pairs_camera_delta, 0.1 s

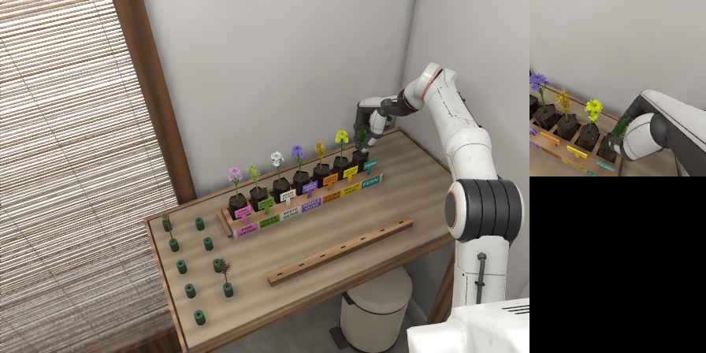R 282 -90 1221, -18 79 58, -40 -60 69, 0, tips 22 55 176, 23 76 178, 9 62 95, -14 59 85, -31 57 77. Base. Camera 918, -8 -72 -68

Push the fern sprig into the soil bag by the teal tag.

position x=+0 y=+4 z=+4 rotation rx=+0.1 ry=+0.0 rz=+0.0 grip=+1 thumb thumb_x=+0 thumb_y=+3 thumb_z=-1 index index_x=+0 index_y=-3 index_z=-1 middle middle_x=+0 middle_y=+0 middle_z=+0 ring ring_x=+0 ring_y=+0 ring_z=-1 little little_x=+0 little_y=+0 little_z=+0 | base forward=+0 left=+0 turn_left=+0.0
